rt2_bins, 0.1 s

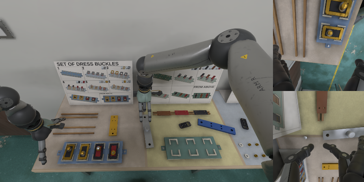R 571 -64 77, 0 0 -100, -100 -4 0, 24, tips 0 -22 145, 23 102 129, 0 20 146, -23 98 133. L 395 385 84, 1 0 -100, -100 -2 -1, 126, tips 0 102 125, 23 -101 129, 0 -101 129, -23 -98 133. Base. Head -3 49. Camera 133 -1 714, 66 -4 -75, -5 -100 0

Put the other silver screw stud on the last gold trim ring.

0 139 127 123 128 128 129 206 128 128 128 128 128 128 128 128 128 128 128 128 128 128 128 128 128 128 0 128 128 128 128 128 128 128 128 128 128 128 128 128 128 128 128 128
